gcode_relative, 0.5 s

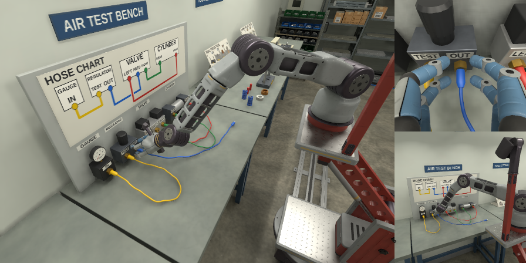R 899 433 929, 83 -1 -56, -1 -100 0, 29, tips 19 -23 147, 18 22 147, -18 24 147, -18 -24 146. Camera 334 946 1556, 37 -71 -60, -88 -47 0

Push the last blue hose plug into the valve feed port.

G91 G1 X-42.6 Y-41.0 Z36.1 A0.6 B2.4 C-8.5 S29.4
